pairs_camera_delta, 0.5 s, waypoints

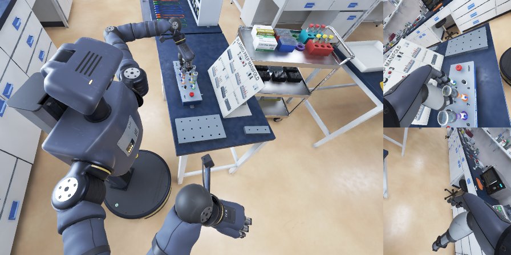R 91 253 506, -9 50 86, 98 20 -1, 96, tips 15 -12 123, 21 106 124, 4 106 125, -13 107 122, -28 104 102. L -42 -349 1011, -9 51 86, -69 -65 31, 17, tips 14 -30 124, 23 -62 125, 6 -64 125, -10 -43 56, -22 -42 51. Base. Camera 1663, 9 -50 -86

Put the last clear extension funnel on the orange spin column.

R: position x=+0 y=+0 z=+0 | L: position x=-1 y=-2 z=-2 rotation rx=+0.3 ry=-0.3 rz=+0.2 grip=+9 thumb thumb_x=+0 thumb_y=+5 thumb_z=+0 index index_x=+0 index_y=-6 index_z=+0 middle middle_x=+0 middle_y=-5 middle_z=+0 ring ring_x=+0 ring_y=+1 ring_z=+0 little little_x=+1 little_y=+0 little_z=+0 | base forward=+0 left=+0 turn_left=+0.0
